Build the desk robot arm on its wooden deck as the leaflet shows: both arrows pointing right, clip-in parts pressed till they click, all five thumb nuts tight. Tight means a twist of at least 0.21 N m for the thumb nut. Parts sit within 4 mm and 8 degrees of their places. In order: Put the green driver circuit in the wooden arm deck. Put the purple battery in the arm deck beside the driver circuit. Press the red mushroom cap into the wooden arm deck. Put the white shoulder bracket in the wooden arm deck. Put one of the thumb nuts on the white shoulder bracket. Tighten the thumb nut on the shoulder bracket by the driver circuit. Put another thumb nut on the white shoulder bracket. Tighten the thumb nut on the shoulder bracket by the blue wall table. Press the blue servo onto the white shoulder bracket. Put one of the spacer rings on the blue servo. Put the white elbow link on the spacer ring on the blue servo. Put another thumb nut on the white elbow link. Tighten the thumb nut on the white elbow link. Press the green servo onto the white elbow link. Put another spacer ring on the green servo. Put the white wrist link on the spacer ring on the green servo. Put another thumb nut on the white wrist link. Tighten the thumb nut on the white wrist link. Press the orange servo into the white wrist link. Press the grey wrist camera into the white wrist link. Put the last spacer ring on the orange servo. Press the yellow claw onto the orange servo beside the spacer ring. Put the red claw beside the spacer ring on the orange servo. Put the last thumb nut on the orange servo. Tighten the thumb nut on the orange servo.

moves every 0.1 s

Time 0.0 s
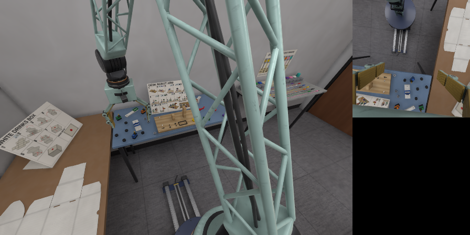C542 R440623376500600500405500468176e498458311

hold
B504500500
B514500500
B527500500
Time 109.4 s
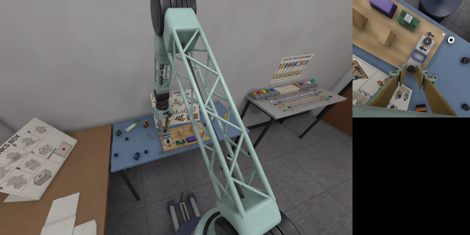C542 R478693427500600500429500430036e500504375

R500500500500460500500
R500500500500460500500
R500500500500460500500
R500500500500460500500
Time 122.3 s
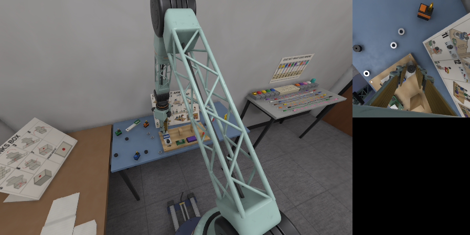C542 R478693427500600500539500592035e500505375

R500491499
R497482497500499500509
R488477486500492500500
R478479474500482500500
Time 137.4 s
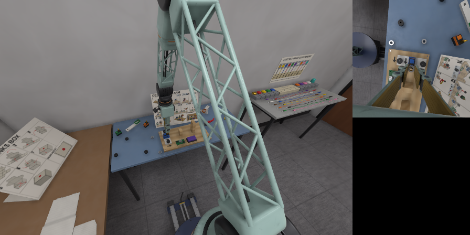C542 R485676415500600500468500595022e506488362

R500505500
R500506500
R500506500
R500506500
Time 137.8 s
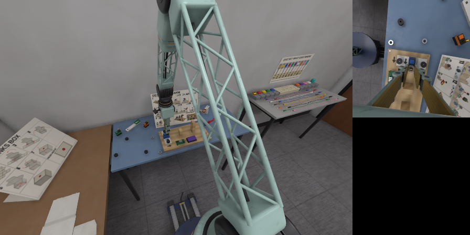C542 R485678415500600500468500595022e506489364

R500506500
R500506500
R500506500
R500506500
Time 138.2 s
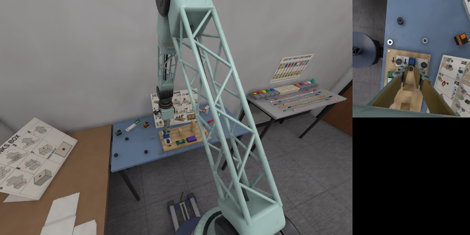C542 R485681415500600500468500595022e505491365

R500505500
R500505500
R500506500
R500506500
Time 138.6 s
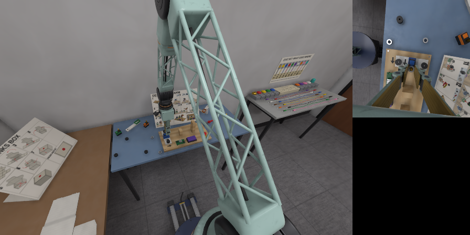C542 R485683415500600500468500595022e505493367

R500506500
hold
hold
R500501500500501500510
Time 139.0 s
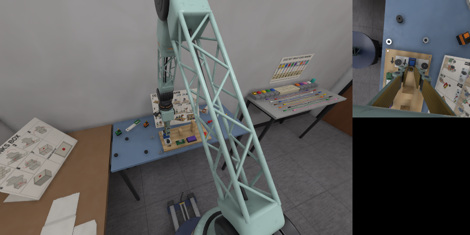C542 R485684415500600500468500595022e504493367

R500500500
R501500500500500500500
hold
R500500500
hold
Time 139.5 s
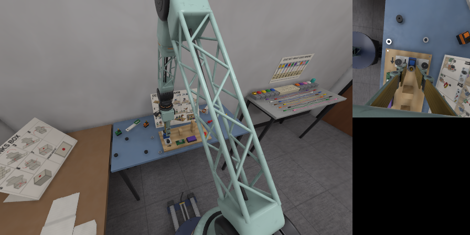C542 R485684415500600500468500595032e505493367

hold
hold
R500491500
R497482501500499500518
R484475504500497500500
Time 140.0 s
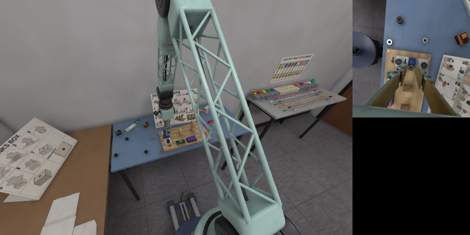C542 R485681415500600500468500595032e505491365

R469476510500495499500
R455484515500492499500
R447495517499490500500
R442505518499488500500
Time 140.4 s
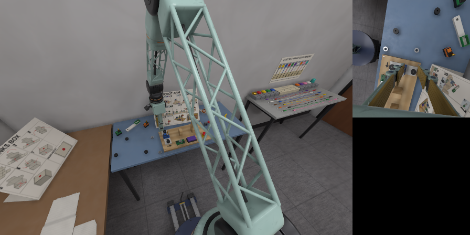C542 R468674420501600500458501591050e496491361

R441508519500487501500
R441509518501486501500
R442510519501486502500
R441511519501486502500
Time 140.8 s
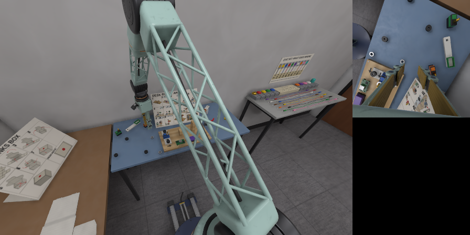C542 R443677428502600499441502580050e482502364

R442511519501486502500
R442510518501486502500
R442511518502487502500
R443512518502488503500
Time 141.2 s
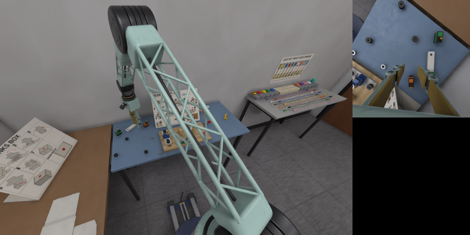C542 R418681435502600498426503567050e468516366

R445515518502490502500
R456519515501493502500
R468523510501495502500
R485519505
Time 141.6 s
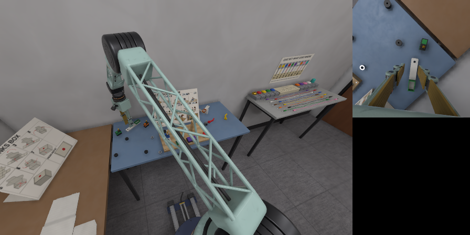C542 R400688441503600498418503558050e457533369

R495512502502499503500
R500505501
hold
hold
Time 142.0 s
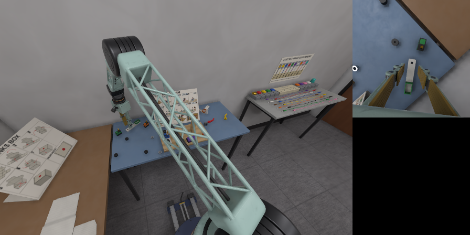C542 R398691442501600499418501557050e456534370

hold
hold
R500505500
R500510500
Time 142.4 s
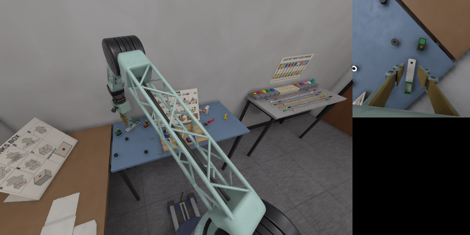C542 R398692442500600500418500557050e456534370

R500516500
R500518500
R500516500
R500511500
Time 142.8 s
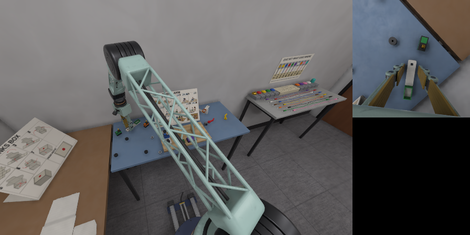C542 R398699442500600499418501557050e455539371

hold
R500501500
hold
R500500500501501500460
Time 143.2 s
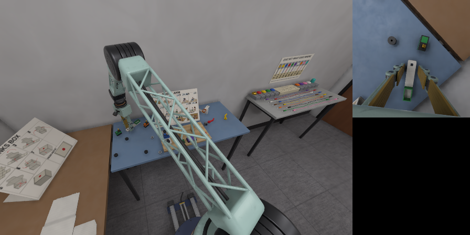C542 R398700442500600500418500557050e455539372

R500500500501501500460
R500500500500500500460
R500500500500500500460
R500500500500500500464
